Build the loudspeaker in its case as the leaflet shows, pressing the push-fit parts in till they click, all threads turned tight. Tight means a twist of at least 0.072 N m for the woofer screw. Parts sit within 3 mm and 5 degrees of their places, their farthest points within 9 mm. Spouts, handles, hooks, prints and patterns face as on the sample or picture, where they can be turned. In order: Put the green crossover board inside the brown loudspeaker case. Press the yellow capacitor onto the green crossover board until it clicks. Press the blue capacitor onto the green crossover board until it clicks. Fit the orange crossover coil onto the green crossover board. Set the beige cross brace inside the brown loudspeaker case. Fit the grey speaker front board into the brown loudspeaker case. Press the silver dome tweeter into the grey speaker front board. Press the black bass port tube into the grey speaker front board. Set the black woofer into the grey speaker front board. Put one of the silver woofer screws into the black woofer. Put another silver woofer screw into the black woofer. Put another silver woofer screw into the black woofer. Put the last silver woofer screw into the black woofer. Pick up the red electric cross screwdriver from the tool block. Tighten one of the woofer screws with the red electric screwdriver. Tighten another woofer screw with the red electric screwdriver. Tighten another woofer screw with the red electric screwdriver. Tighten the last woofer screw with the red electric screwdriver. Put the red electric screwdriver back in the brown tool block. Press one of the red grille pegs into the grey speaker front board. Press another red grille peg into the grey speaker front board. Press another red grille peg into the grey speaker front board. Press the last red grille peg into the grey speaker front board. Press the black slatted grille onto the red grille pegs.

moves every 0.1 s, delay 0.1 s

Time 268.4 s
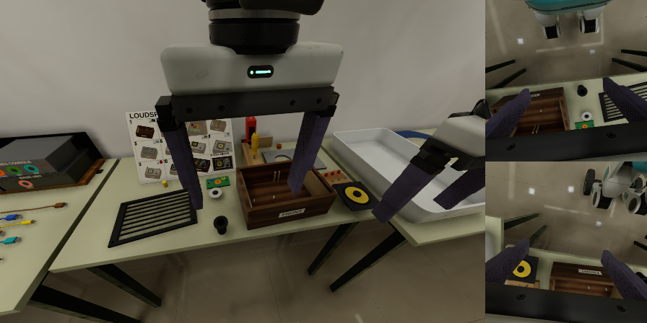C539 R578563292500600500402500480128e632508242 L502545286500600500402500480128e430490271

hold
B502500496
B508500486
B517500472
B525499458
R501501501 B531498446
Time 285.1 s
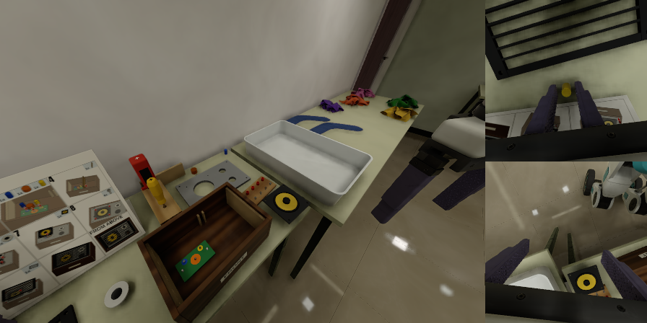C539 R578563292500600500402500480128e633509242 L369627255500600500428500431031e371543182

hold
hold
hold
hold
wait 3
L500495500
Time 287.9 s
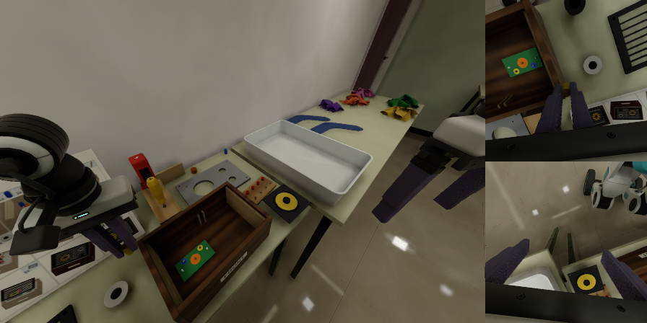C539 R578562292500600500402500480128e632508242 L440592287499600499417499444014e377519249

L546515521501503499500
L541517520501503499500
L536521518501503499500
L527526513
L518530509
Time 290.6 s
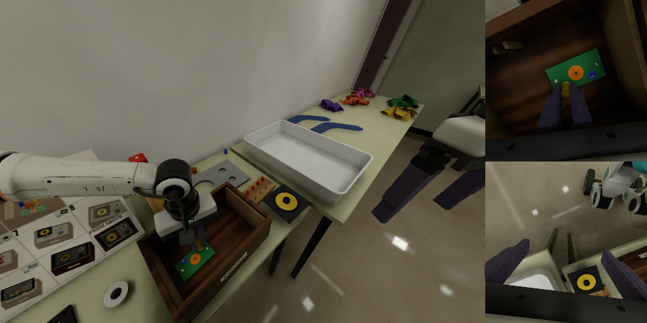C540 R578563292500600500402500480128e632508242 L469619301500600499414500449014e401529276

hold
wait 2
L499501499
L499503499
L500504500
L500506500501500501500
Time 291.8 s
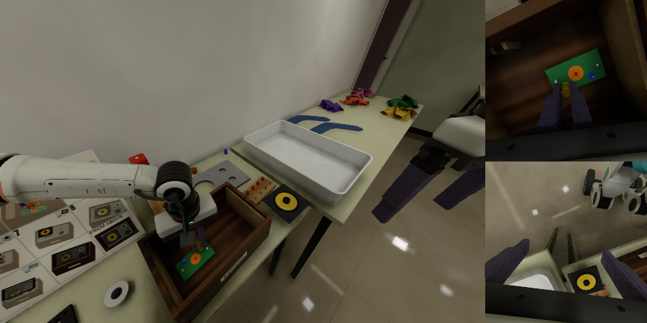C539 R578563292500600500402500480128e632508243 L469621301500600500414500450014e401530277

hold
L499506500
L500505500
L500506500
L500509500
L500513500
L499517500
L499518500
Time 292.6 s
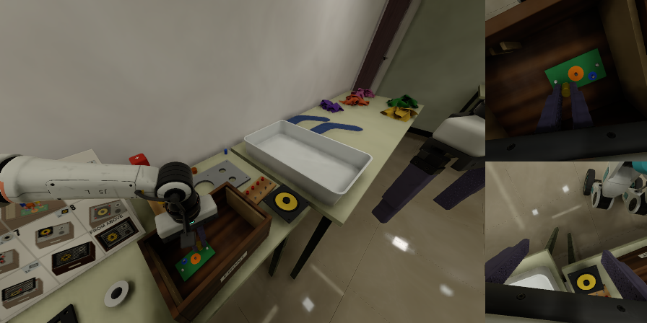C539 R578563292500600500402500480128e632508243 L469621301500600500414500449014e402531277

L500519500
hold
L500519500
hold
hold
L500507500
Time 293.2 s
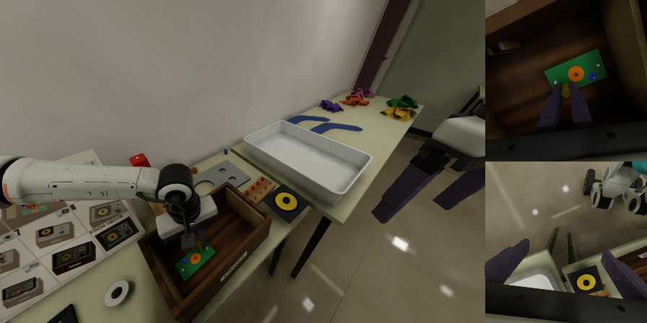C539 R578563292500600500402500480128e632508243 L469622302500600501414500450014e402531277

L500499500
L500497500
hold
hold
hold
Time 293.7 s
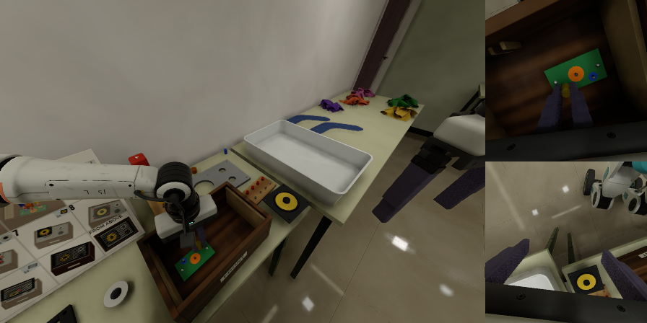C539 R578562292500600500402500480128e632508242 L469621301500600500414500449014e401531276

L500501500
L500502500500500500510
L500502500
hold
hold
hold
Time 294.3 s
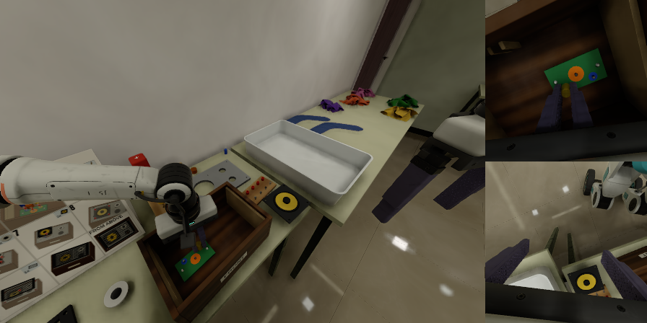C539 R578562292500600500402500480128e632508242 L469622301500600500414500449024e401531276

hold
hold
L500495500
L500488500
L499478499
L498469499
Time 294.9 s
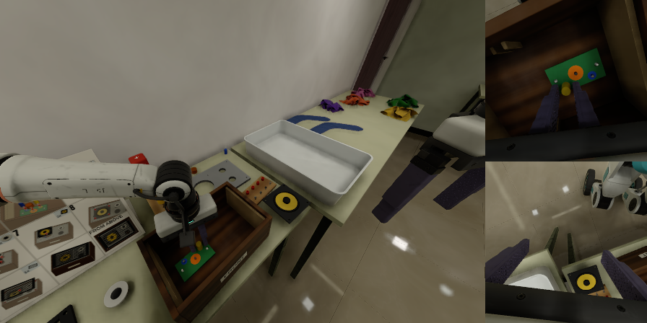C539 R578562292500600500402500480128e632508242 L469619301500600500414500450024e401530276

L492464498e493477491
L485463496e487478486
L475468492
L465475489
L456483487
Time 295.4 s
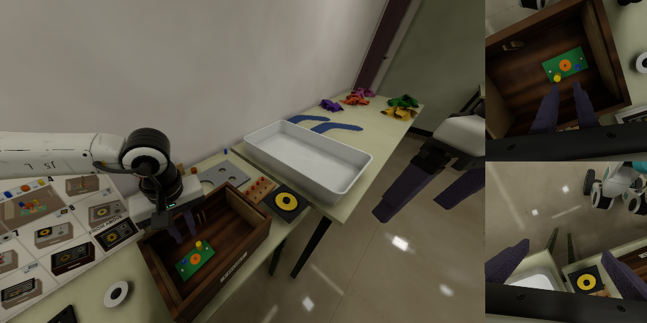C539 R578563292500600500402500480128e632508242 L462601299500600500414500449024e394520269

L451488485
L448490484
L448489485e469504453
L449490485e474503452
L451491485
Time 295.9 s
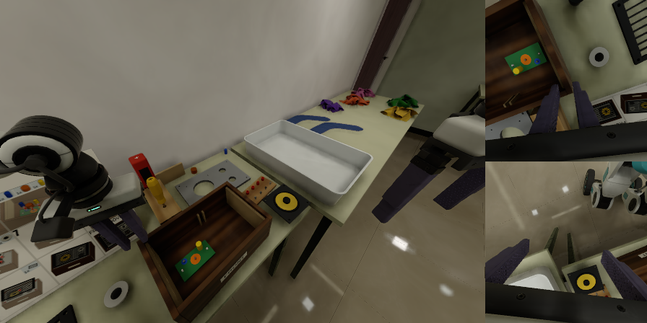C539 R578562292500600500402500480128e633508242 L436593291501600500414501450024e375521246

L457492486
L464493489
L475495493
L485497496
L493499498
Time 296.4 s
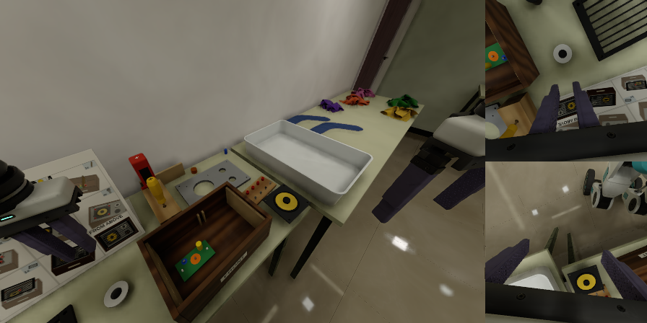C539 R578562292500600500402500480128e633508242 L415589284501600500414501450024e367525226

hold
hold
L500500500
B500500501
B501500507
B503500517
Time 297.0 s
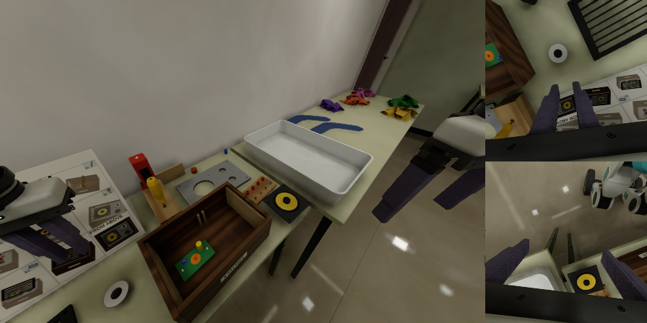C539 R578562292500600500402500480128e632508242 L413589283500600500414500450024e367526225

B505500529
R499500501 B507500541
L499500500 B508500552
B510501560
B511501567
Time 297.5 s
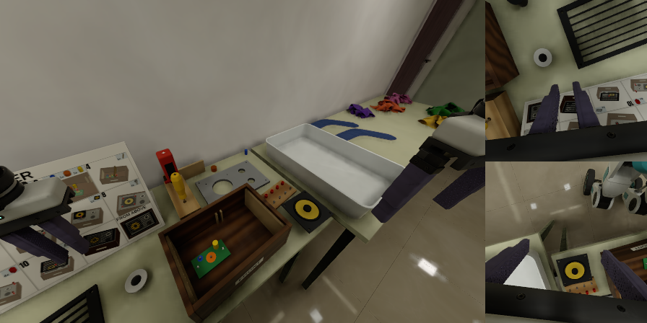C539 R577562292500600500402500480128e633508239 L413589283500600500414500449024e367526227

R499500501 B512501572
L500501499 B513501576
B513501577
B512501575
B512501572
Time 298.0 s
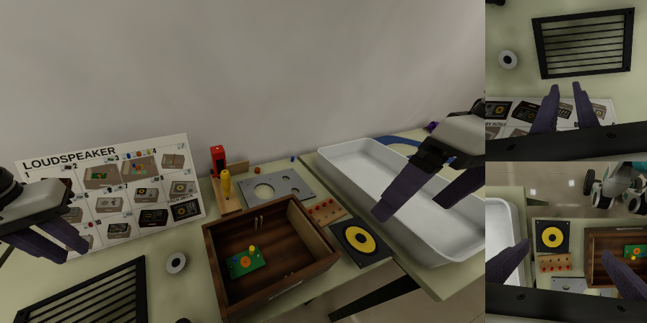C539 R577562292500600500402500480128e633507238 L413589283500600500414500449024e367526227

B511500567
B510500560
B508501551
L500499500 B507501541
R500500499 B505500530
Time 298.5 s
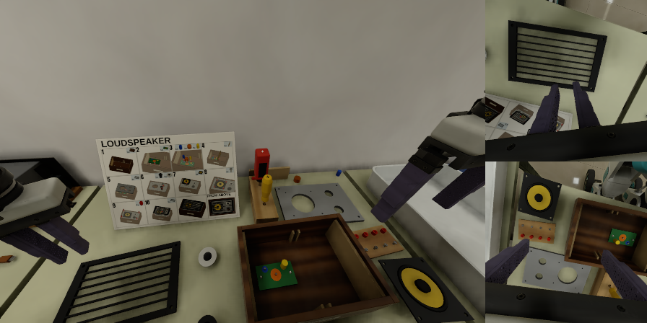C539 R577562292500600500402500480128e633507240 L413589283500600500414500449024e367526225

L501500501 B503500517
R502500499 L502500501
hold
hold
hold
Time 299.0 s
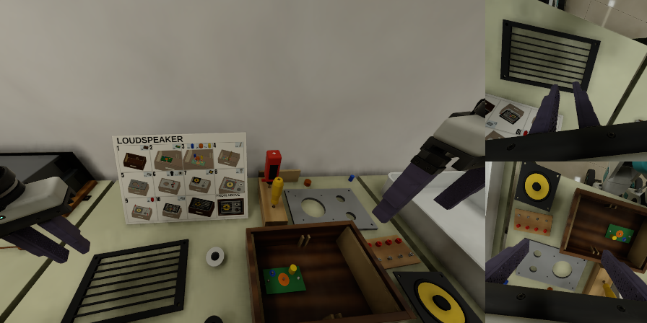C539 R578562292500600500402500480128e632508242 L413589284500600500414500449024e367526224

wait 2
R501502501
R503505503500502501500
R505509505500503502500
R506513508500504503500e507523505
R505518510500505504500e508532508
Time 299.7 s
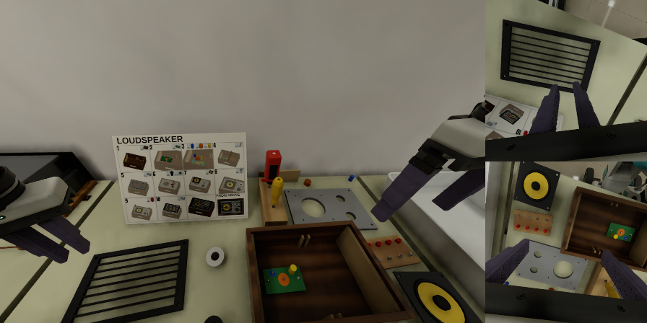C539 R579565293499600500402499483128e634512243 L413589284500600500414500449024e367526224

R503523512499504504500e507535511
R499526514499503503500e504536517
R495528515499502501500e502537522
R491528515499500500500e497536526
R487527516e494534530
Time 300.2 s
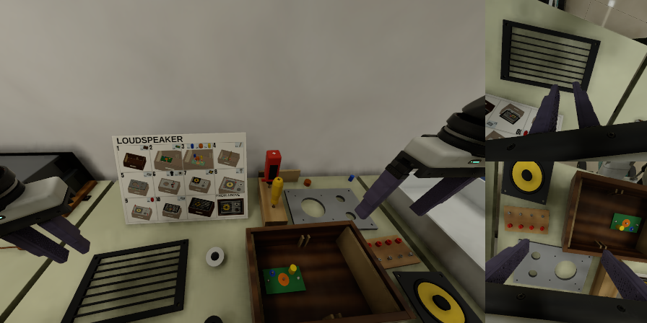C539 R579577300492600499401492489128e636530251 L413589284500600500414500449024e367526224

R483525516500498498500e491529531
R482521516501496497500e488521531
R483516514501495496500e487515529
R485513511501496496500e488511524
R488509509502497497500e489506518
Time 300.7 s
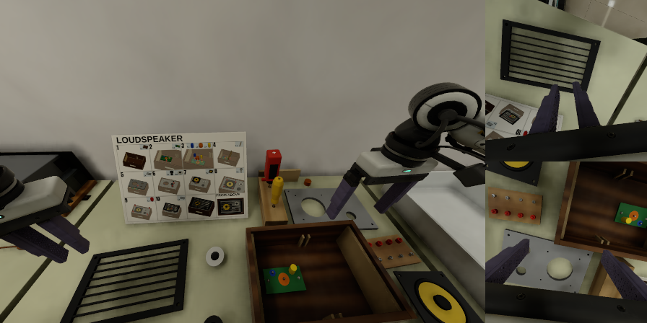C539 R571589308496600498401496484128e631544267 L413588283500600500414500449024e367526224

R491506506502498498500e492504512
R495503503501499499500e497500506
Re499500502
hold
hold
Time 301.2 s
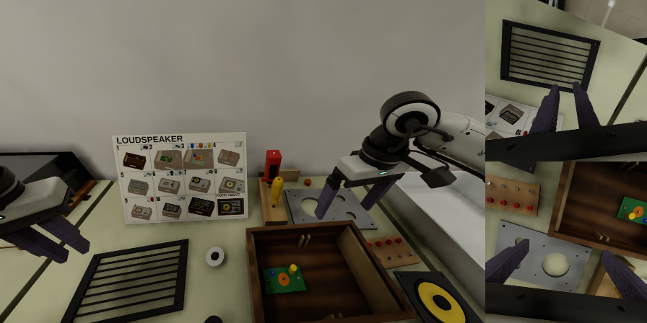C539 R567592311500600500402500481128e627546273 L413589283500600500414500449024e367526224

hold
R504501504500501500500
R508503509501502500460
R514506517502505500460
R520507524502507500460
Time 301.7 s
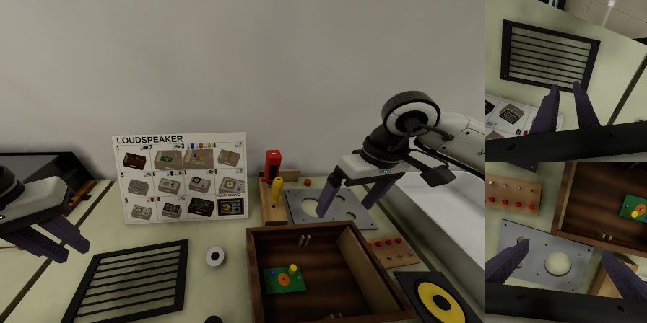C539 R568593313500600500402500482128e628546272 L413589284500600500414500449024e367526224

R526509532503509500460
R531511538504511500460
R534512541504512500460
R535512541504512500460
R534513541504512499474
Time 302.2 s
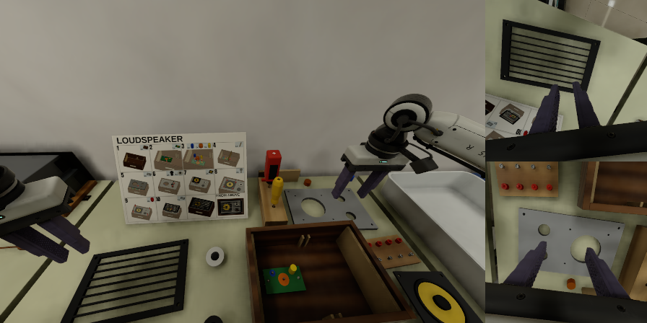C539 R583598331500600505400500500058e629547270 L413589284500600500414500449024e367526224

R534513542505512499500
R534512543505512499500
R535512542505513499500
R534512542505512498500
R534512542504512498500
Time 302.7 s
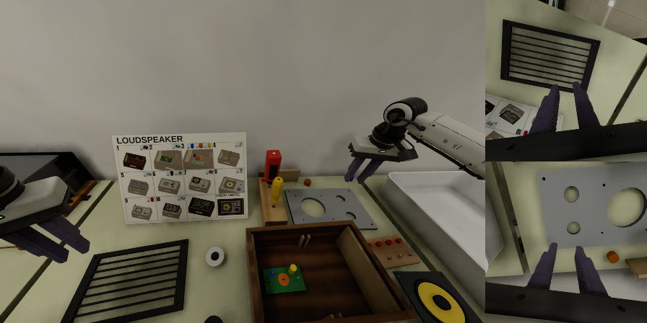C539 R602605353503599512403500523032e625550276 L413589284500600500414500449024e367526224

R532514540504512498500
R529515536504510499500
R523515528504508499500
R516514521503506498500
R509511513
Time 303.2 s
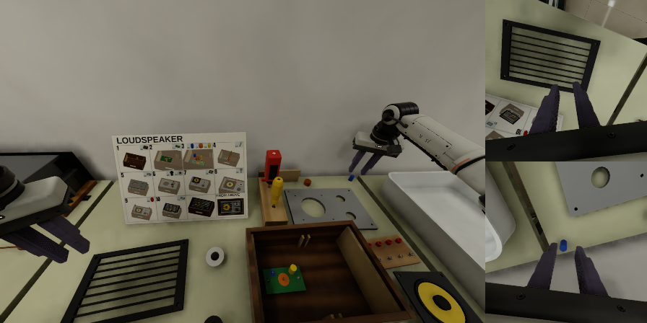C539 R618613372507598516409500542032e615553287 L413589284500600500414500449024e367526224

R503508507502501499500
R501505502
hold
hold
hold
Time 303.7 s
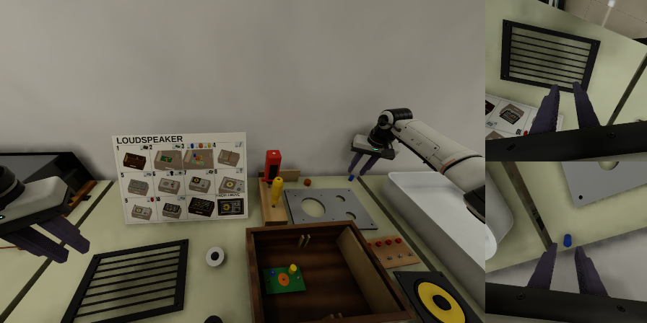C539 R621617376509598518410500544032e613554289 L413589284500600500414500449024e367526224

R499504500
R499510500500501501500
R499516500
R499518499
R499515499
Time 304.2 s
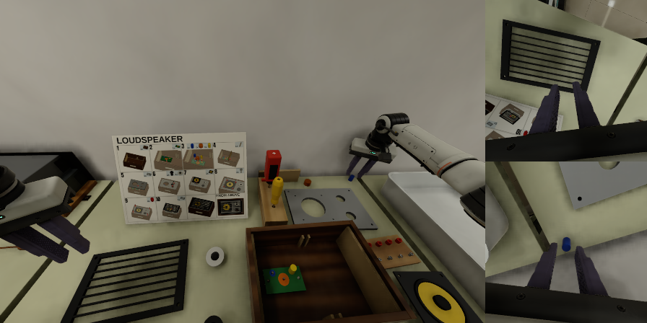C539 R620622376508598518411499545032e613556289 L413589284500600500414500449024e367526224

R500509500
R500504500
R500501500
R500500500500500500468
hold
hold
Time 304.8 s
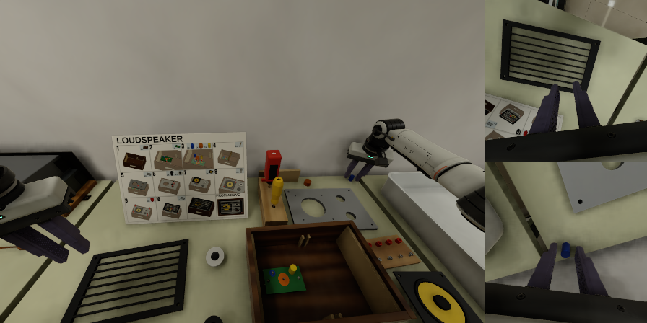C539 R620625376508598518411499545032e612557289 L413589284500600500414500449024e367526224

hold
hold
hold
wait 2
R500495500
R498489499
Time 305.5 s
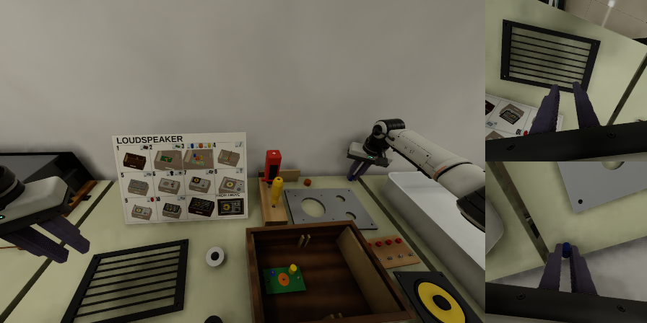C539 R620625376508598518411499545014e612557289 L413589284500600500414500449024e367526224

R494481495
R489475489
R482470483
R476468479501499501500
R470469474502499501500
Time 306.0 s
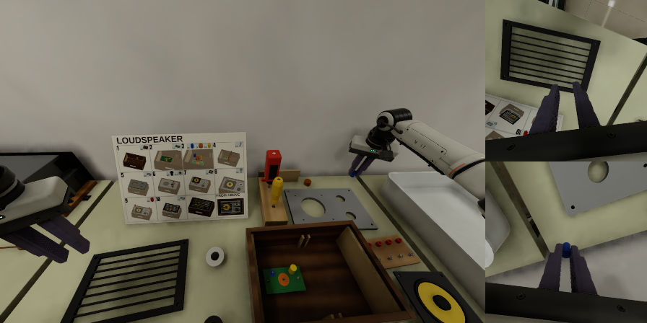C539 R615614372509598519411500545014e617554284 L413589284500600500414500449024e367526224

R466471470502499502500
R464471469502499502500
R464471469501499503500
R464472469502499504500
R463471469503499505500
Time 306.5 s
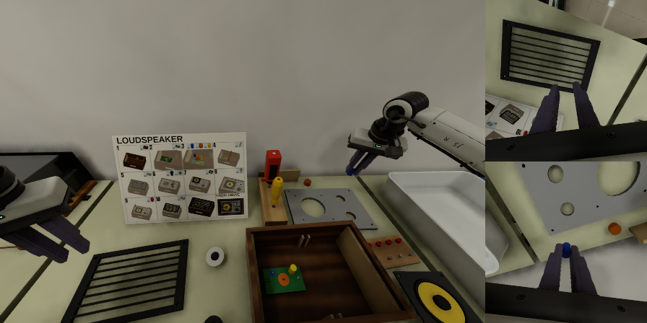C539 R598598356506597524410495543014e626549274 L413589284500600500414500449024e367526224

R463471469503498506500
R462471470503498507500
R462473469502498507500
R461475469501498508500
R460479468500497509500
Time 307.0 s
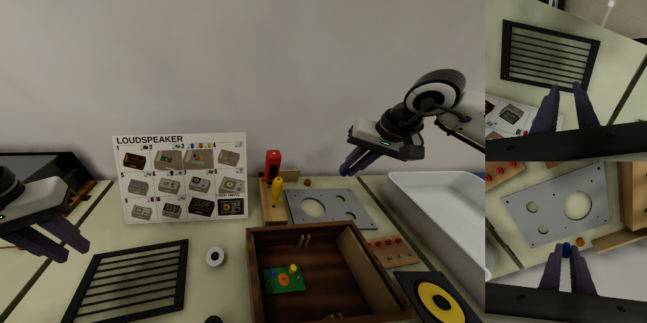C539 R578582339496595530410484540014e630544269 L413589284500600500414500449024e367526224

R459485466498497509500
R458492464497498509500
R456497463495497509500
R456501462493497508500
R456502461491498506500
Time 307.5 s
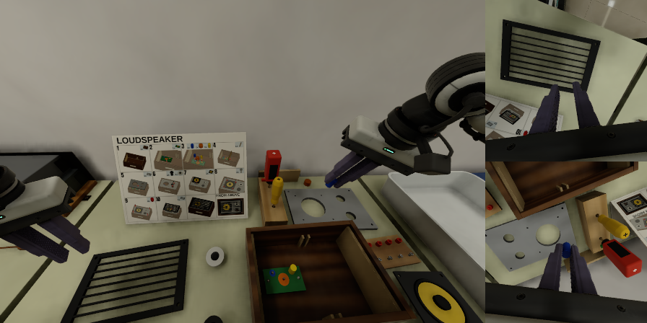C539 R556576320481594527412471537014e629543270 L413589284500600500414500449024e367526224

R456503461490498505500
R457503460490498504500e475507532
R458503460489498501500e468505538
R460504461489498499500e463500539
R465508466491499497500e461496535
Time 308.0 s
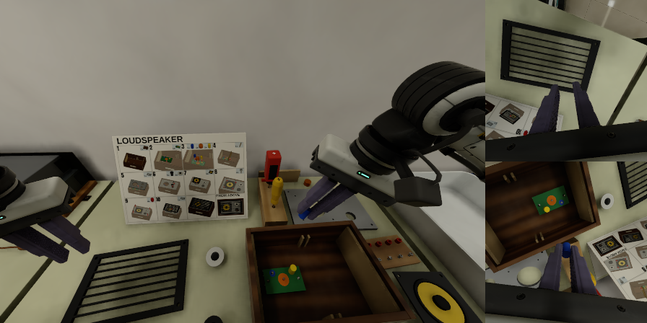C539 R533577299474596510412472539014e616548287 L413589284500600500414500449024e367526225

R471513471494500496500e467491527
R478522478497500496500e476493518
R486529486500500496500
R494537494504501494500
R499542500506501492500
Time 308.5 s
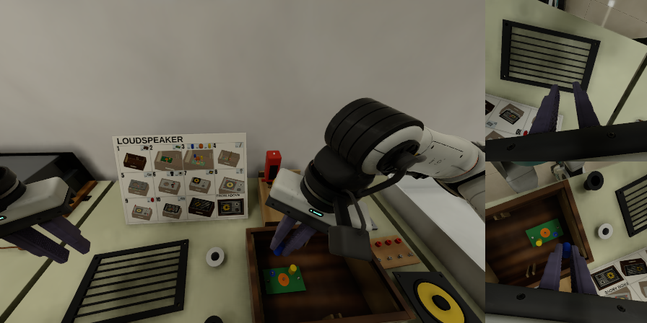C539 R519587284482598501410483541014e600546301 L413589284500600500414500449024e367526225

R502543502508501490500e480508509
R504542502508502489500e476503510
R504536503508502488500e472497513
R504530502507502488500e469492514
R502520501504501493500e479492508
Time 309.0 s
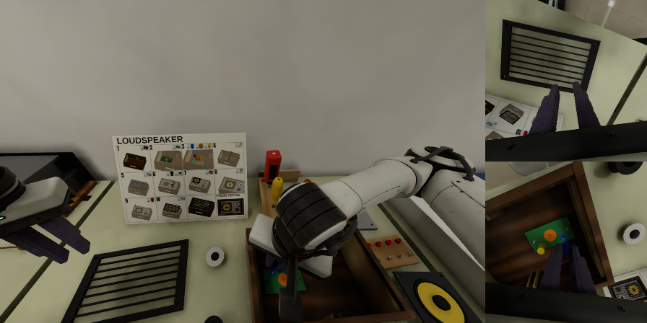C539 R520610285501599514409495542014e587550306 L413589284500600500414500449024e367526224

R501513500e494495502
R501506500
hold
hold
hold
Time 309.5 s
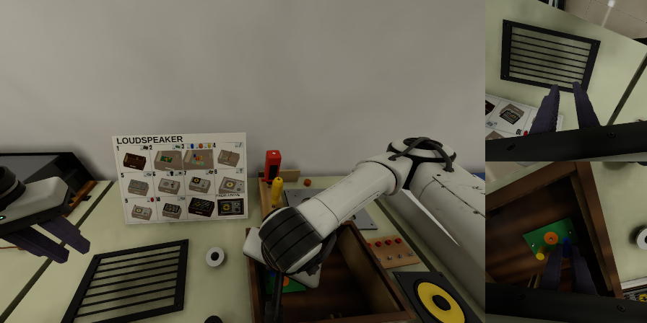C539 R520616285507598518409499542014e582548308 L413589284500600500414500449024e367526224

R500503499
R500507499500499499500
R500508499
R500507500
R500507500
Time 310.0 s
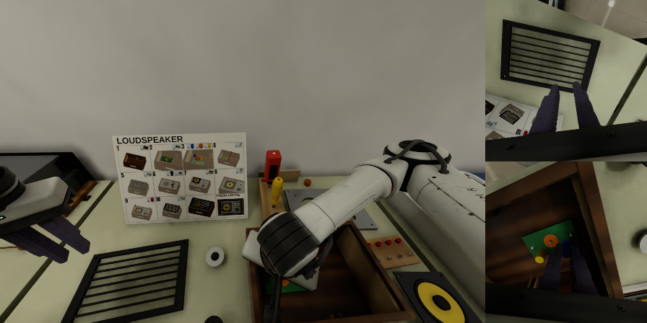C539 R520619285508598518409500542014e581549308 L413589284500600500414500449024e367526224

R500507500
R500508499
R500508500
R500507500
hold
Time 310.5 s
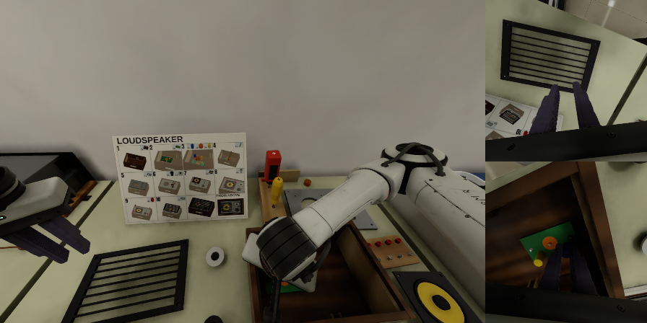C539 R520621285508598519409500542014e581551308 L413589284500600500414500449024e367526225

hold
R500503500
R500502500
R500503500
R500506500
R500510500
R500515500
R500518500
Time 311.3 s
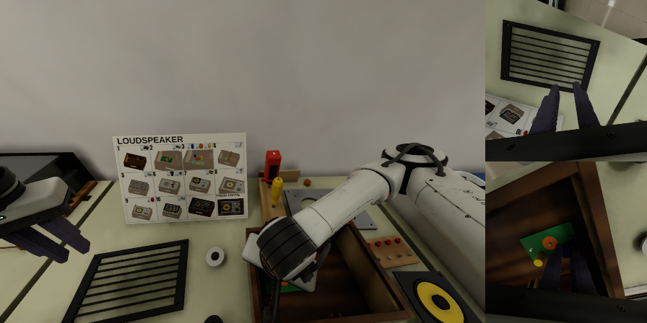C539 R520621286508598519409500541014e581551308 L413589284500600500414500449024e367526225

R500519500
R500517500
hold
hold
R500507500
R500499500
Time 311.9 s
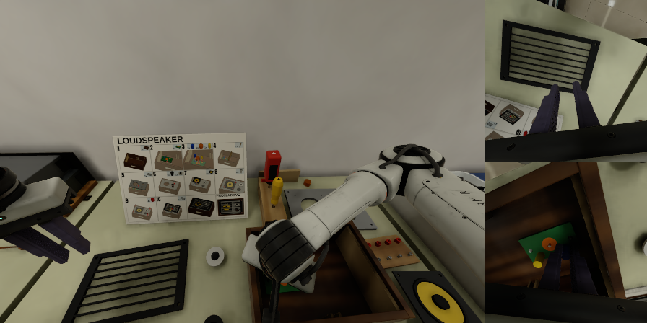C539 R520622286509598519409500541015e581552308 L413589284500600500414500449024e367526225

R500497500
hold
hold
hold
R500501500
R500503499500500500510
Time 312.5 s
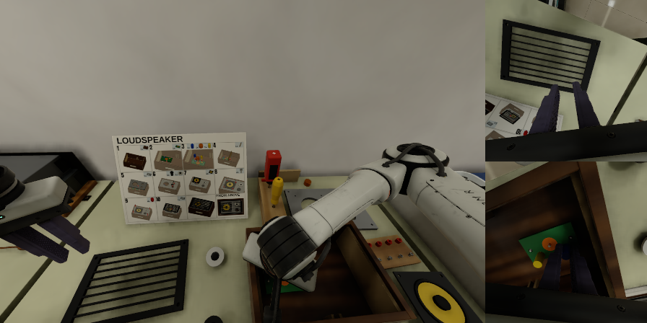C539 R520621285508598518409500542015e582551308 L413589284500600500414500449024e367526224

hold
hold
hold
hold
hold
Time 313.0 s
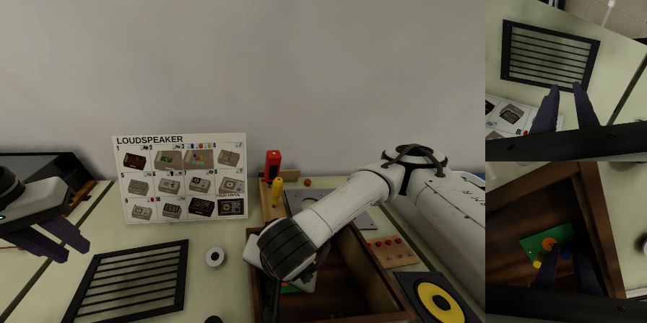C539 R520622285508598518409500542025e581551308 L413589284500600500414500449024e367526224

R500499501
R500495501
R500489500
R500479500
R500470501
R503465506e506472502
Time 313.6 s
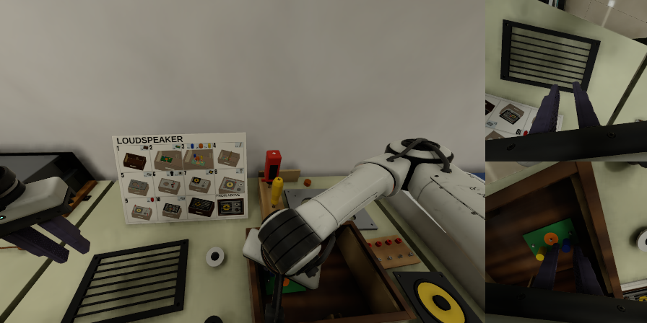C539 R520615285508598518409500542025e581549308 L413589284500600500414500449024e367526224

R507464512499500500520e515463498
R513469521498500500500e528469491 Le500500500
R517477529498501501500e535481485
R522485537498501501500
R525490543497500501500
